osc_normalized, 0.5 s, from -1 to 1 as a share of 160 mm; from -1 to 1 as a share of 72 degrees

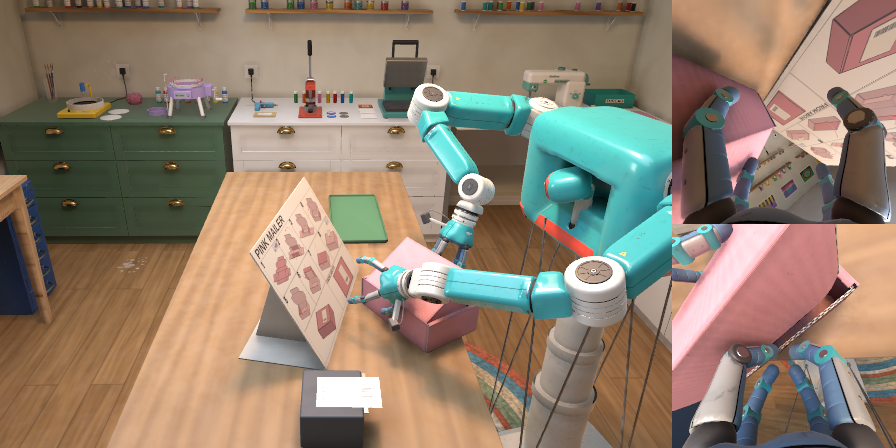R 405 -44 88, 40 17 -90, -84 -32 -44, 21, tips 0 -18 123, 17 0 123, 0 17 123, -17 0 123. L 598 -10 94, 32 -82 -47, 88 45 -18, 107, tips 0 66 123, 67 0 123, 0 -55 125, -66 0 123. Base. Camera 965 1015 773, -24 -87 -43, -97 26 1

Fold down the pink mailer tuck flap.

[-0.007, 0.027, 0.015, -0.005, 0.014, -0.001, 0.56, 0.000, 0.010, -0.005, 0.000, 0.000, 0.000, 0.000, 0.000, 0.000, 0.000, 0.000, 0.000, 0.000, 0.000, 0.000, 0.000, 0.000, 0.000, -0.97, 0.000, 0.000, 0.000, -0.008, 0.000, -0.001, 0.000, -0.068, -0.016, 0.000, 0.000, 0.000, 0.000, 0.000, 0.000]
